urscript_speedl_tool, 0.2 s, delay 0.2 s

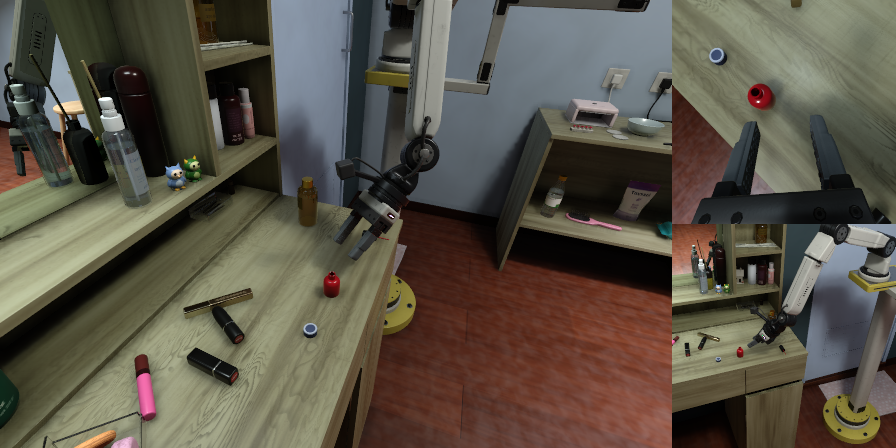R 33 356 470, -59 73 -35, -48 4 88, 42. Camera 425, 2 56 83, 100 -3 0

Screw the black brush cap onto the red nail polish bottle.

speedl(in_tool([-0.038, 0.080, -0.042, -0.34, -0.70, 0.73]), a=5)
rq_move(98)
